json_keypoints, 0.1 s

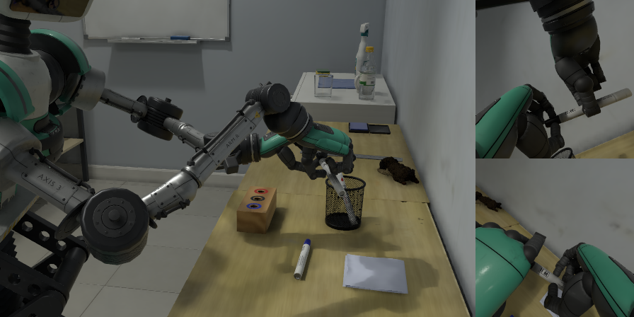R 682 -59 906, 16 21 -96, 98 10 18, 4, tips 18 32 107, 19 58 109, 6 43 74, -10 40 66, -21 39 60. L 682 -1 922, 85 -5 -53, -53 3 -85, 1, tips 18 -35 106, 19 -56 107, 6 -45 63, -10 -42 56, -22 -41 51. Base. Camera 473 -1024 1259, 3 95 -31, 100 -3 0
{"right": {"points": [662.9, -84.7, 1022.1, 670.2, -60.3, 904.2, 693.3, -57.8, 908.5], "thumb": [17.6, 32.0, 107.0], "index": [18.7, 57.9, 108.8], "middle": [6.1, 43.5, 74.5], "ring": [-10.0, 40.1, 66.0], "little": [-21.4, 39.1, 59.7]}, "left": {"points": [580.3, 4.9, 985.5, 676.5, -0.7, 913.4, 687.4, -1.2, 930.8], "thumb": [17.6, -34.9, 105.6], "index": [18.7, -55.5, 107.0], "middle": [6.3, -45.3, 63.0], "ring": [-9.8, -42.4, 55.9], "little": [-22.2, -41.2, 51.0]}, "base": [0.0, 0.0, 0.000]}

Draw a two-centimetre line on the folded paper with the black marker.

{"right": {"points": [662.8, -84.7, 1022.0, 671.9, -60.0, 904.5, 691.5, -57.9, 908.2], "thumb": [19.1, 43.9, 99.8], "index": [20.7, 46.5, 100.7], "middle": [6.1, 43.5, 72.0], "ring": [-10.0, 40.1, 63.6], "little": [-20.9, 39.1, 57.7]}, "left": {"points": [580.3, 4.9, 985.7, 676.7, -0.7, 913.7, 687.3, -1.2, 930.7], "thumb": [20.7, -55.0, 93.1], "index": [22.9, -36.5, 92.9], "middle": [6.3, -45.4, 63.0], "ring": [-9.9, -42.9, 56.7], "little": [-21.9, -41.2, 50.9]}}
